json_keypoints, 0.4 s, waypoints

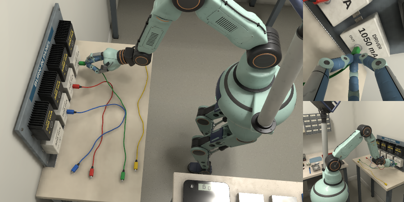R 639 88 86, 90 11 -42, 31 -83 46, 0, tips 0 -8 146, 6 3 146, -7 5 147. Base. Camera 235 813 1147, 9 -50 -86, -97 -23 4
{"arm": {"points": [530.3, 75.0, 136.3, 635.5, 96.3, 81.7, 641.7, 79.6, 90.8], "thumb": [0.0, -7.7, 146.1], "index": [6.1, 2.9, 145.9], "middle": [-7.2, 5.0, 147.3]}, "base": [0.0, 0.0, 0.000]}

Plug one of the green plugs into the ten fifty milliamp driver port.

{"arm": {"points": [532.5, 71.1, 107.6, 646.8, 97.7, 80.9, 651.3, 80.9, 90.9], "thumb": [0.0, -1.6, 143.4], "index": [-0.8, -0.2, 142.2], "middle": [2.5, -1.2, 141.7]}, "base": [0.2, 0.0, 0.000]}
